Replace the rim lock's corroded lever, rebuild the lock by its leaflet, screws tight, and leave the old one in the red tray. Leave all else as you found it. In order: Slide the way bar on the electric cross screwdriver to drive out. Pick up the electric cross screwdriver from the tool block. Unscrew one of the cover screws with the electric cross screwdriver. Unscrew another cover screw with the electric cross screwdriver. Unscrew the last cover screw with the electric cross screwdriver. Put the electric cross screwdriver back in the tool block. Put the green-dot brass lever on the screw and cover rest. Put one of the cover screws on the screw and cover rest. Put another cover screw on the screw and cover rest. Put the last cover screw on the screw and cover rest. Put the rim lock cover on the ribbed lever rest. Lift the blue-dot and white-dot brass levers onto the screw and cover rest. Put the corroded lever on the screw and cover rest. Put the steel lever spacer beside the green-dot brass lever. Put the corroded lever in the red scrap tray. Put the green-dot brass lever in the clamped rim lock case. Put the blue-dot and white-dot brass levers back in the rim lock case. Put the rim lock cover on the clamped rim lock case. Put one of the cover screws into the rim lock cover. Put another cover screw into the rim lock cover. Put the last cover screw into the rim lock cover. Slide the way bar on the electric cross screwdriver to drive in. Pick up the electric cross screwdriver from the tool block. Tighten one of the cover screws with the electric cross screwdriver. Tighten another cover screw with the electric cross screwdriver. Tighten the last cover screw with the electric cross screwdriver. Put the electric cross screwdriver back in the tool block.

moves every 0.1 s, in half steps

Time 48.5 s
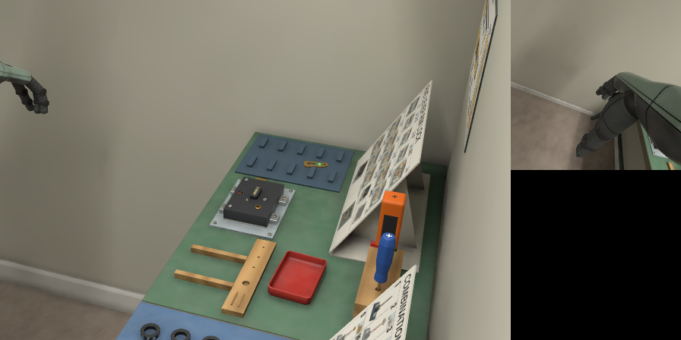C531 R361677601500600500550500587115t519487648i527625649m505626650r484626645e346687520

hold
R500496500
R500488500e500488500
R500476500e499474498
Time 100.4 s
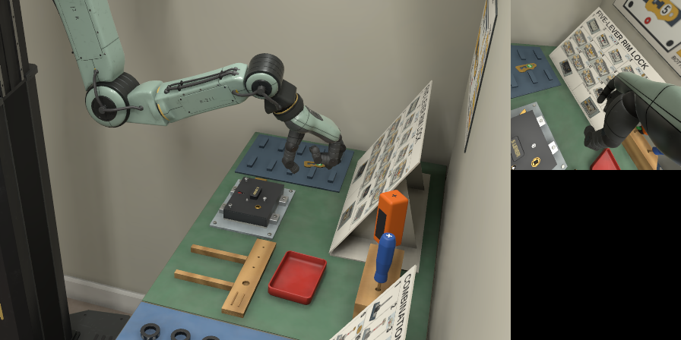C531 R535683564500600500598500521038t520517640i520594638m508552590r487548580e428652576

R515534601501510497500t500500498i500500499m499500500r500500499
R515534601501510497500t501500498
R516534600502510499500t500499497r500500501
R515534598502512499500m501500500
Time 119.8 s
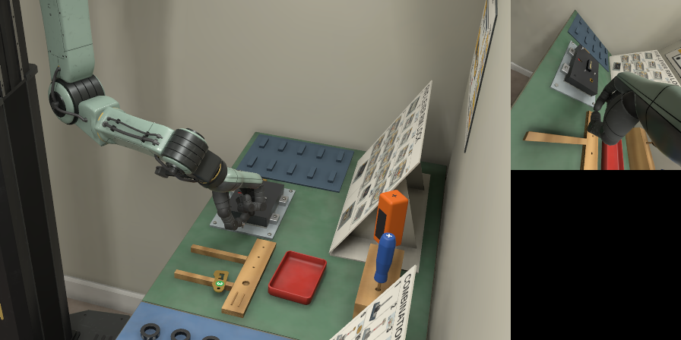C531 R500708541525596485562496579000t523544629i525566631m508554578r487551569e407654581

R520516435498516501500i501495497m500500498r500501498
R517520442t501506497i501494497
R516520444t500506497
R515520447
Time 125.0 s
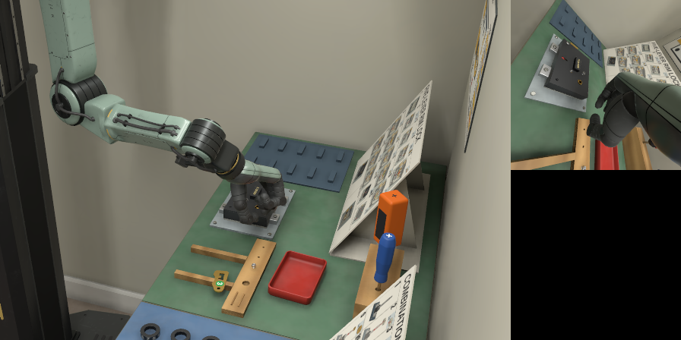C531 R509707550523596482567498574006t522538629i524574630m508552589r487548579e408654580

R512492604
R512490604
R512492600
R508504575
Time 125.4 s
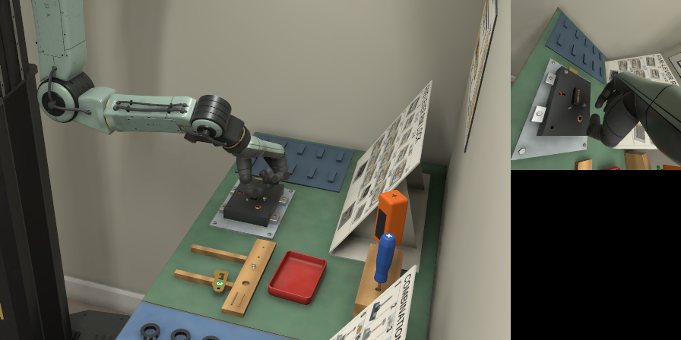C531 R511705572523596482567498574006t522538629i524574630m508552589r487548579e401654584

R505514545
R501514520
hold
hold
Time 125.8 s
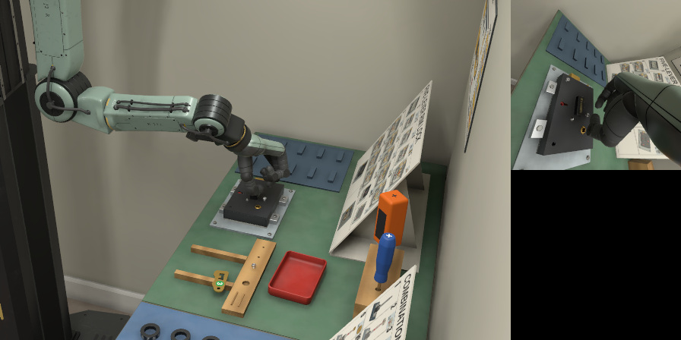C531 R512707576523596482567497574006t522538629i524574630m508552589r487548579e399654584

hold
R501516502
R502532499
R502530499
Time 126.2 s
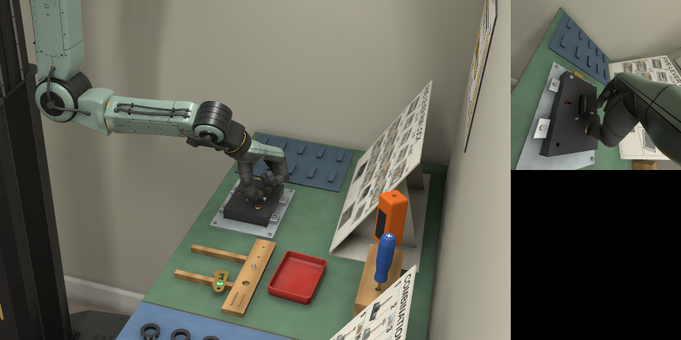C531 R512712576523596482567497574006t522538629i524574630m508552589r487548579e399654584

R500520500
R498510501
hold
R500500500
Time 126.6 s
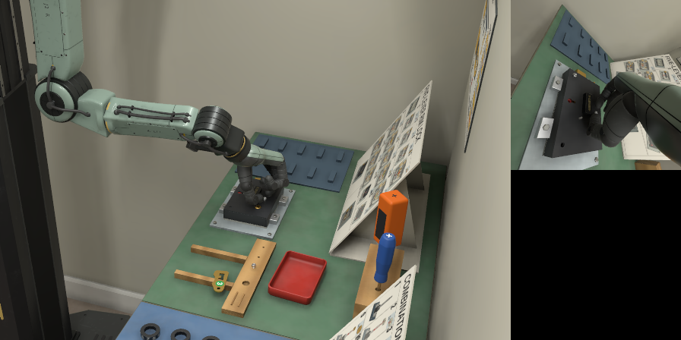C531 R512714576523596483567497574006t522538629i524574630m508552589r487548579e399654584

Rt500502500i500498500
Rt500505499i500495500
hold
Rt500504500i500495500
Ri500495500
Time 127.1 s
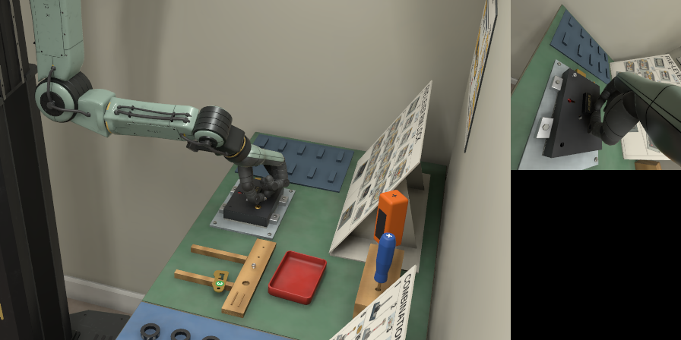C531 R512714576524596483567497574000t522543628i524570631m508552589r487548579e399654584

Rt500502500i500495500
Rt500498500i501495500
Rt500501499i500499499
Rt501503498i501498498m500500497r500500498
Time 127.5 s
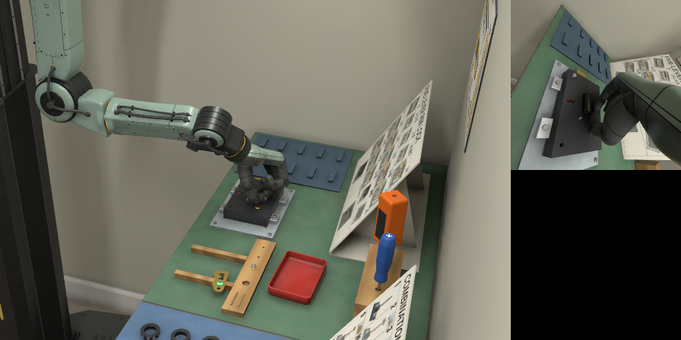C531 R512713576524596483567497574000t522543629i525565631m508552589r487548579e399654584

Rm500500496r500500496
Rt501505498i501496498m500500496
Ri500495498m500500496r500500496
Rt500506498m500500496r500500497
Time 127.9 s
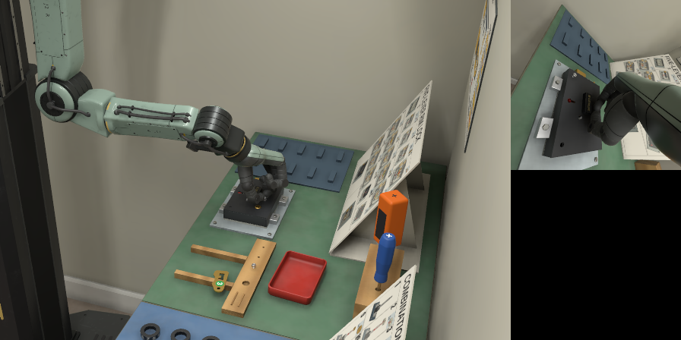C531 R512713576524596483567497574000t522543628i525566631m508552584r487548575e399654584

Ri501494497m500500496r500500497
Rm500500496r500501497
R500500500t501506497m500500496r500501497
hold
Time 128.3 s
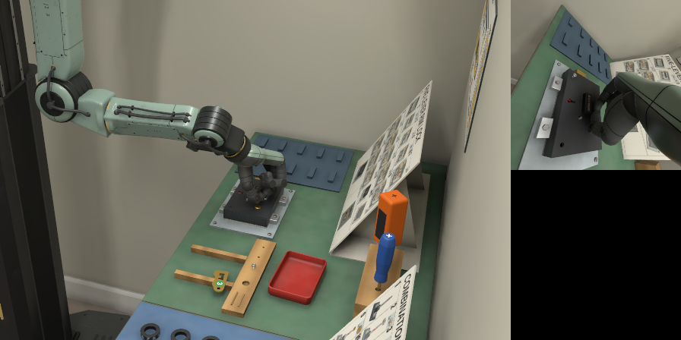C531 R512713576524596483567497574000t522544629i525566631m508553579r487549571e399654584

R500498500m500501498r500501497
hold
R500498500
R500498500m500501499r500502499
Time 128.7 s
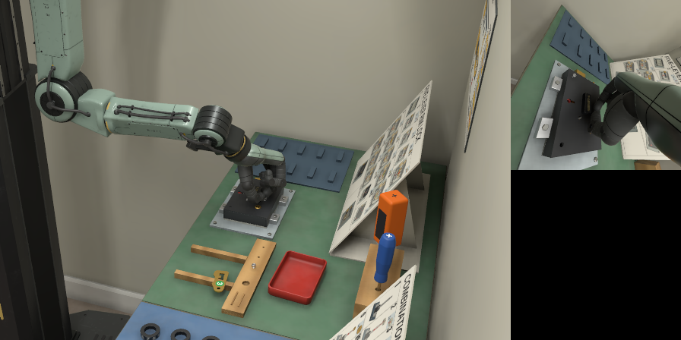C531 R512713576524596483567497574000t522544629i525566631m508553577r487550568e399654584

R500496500
R500490500
R501482497
R498474483
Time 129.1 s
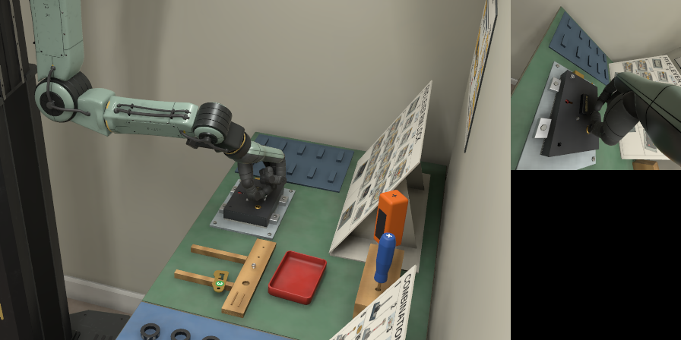C531 R512711576524596483567497574000t522544629i525566631m508554576r487552567e399654584

R497472463
R494484433
R494498406
R493504397
